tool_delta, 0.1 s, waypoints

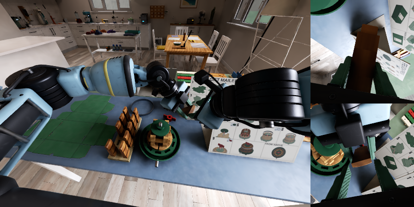R 144 263 257, -12 77 63, 59 -45 67, 46. L 135 316 299, 63 78 -4, 59 -44 68, 40. Base. Camera 584, 0 67 74, 100 0 0

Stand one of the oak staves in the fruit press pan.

R500500508 L500500500500500500486 B500500500
